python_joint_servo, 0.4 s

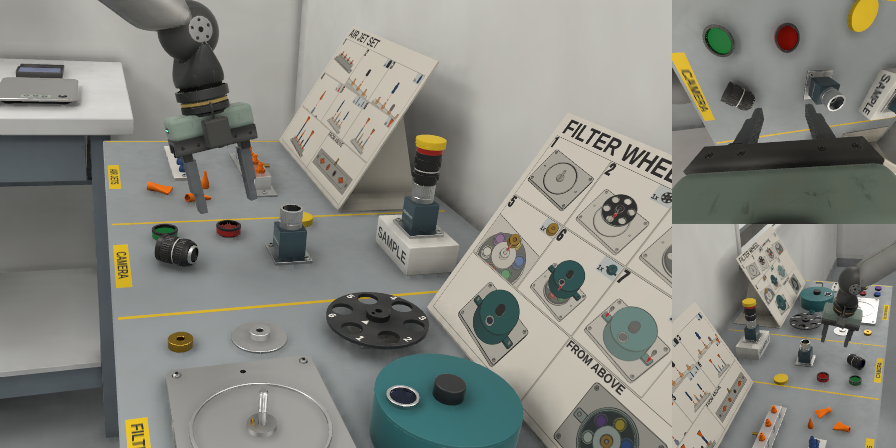R joints -40 34 -25 94 1 46 104, 597 168 954, 22 -16 -96, 97 11 20, 60. Torso joints 497. Camera 431 -694 1292, 33 86 -39, 94 -32 9
arm.servo_j([-0.693, 0.600, -0.436, 1.633, 0.019, 0.800, 1.811])
arm.gripper.move(0.060)
torso.move(0.497)

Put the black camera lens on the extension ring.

arm.servo_j([-0.881, 0.486, -0.463, 1.940, -0.367, 0.586, 1.614])
